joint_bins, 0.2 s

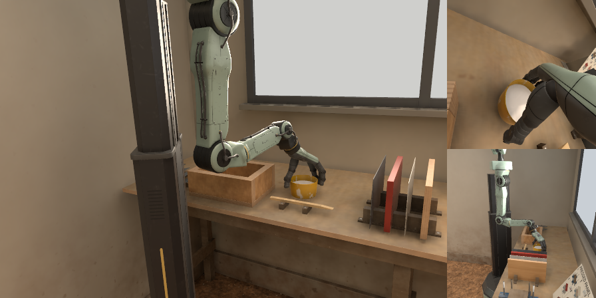R joints -44 -11 110 -13 -67 21, 395 268 50, -4 -4 -100, 91 40 -5, 115, tips 19 -21 143, 28 128 147, 5 128 148, -17 121 145. Torso joints 784. Base. Camera 103 -1076 580, -2 96 -27, 100 0 -6

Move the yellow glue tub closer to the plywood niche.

128 128 128 128 128 128 255 125 127 127 128 130 127 128 130 127 128 134 125 128 128 128 128
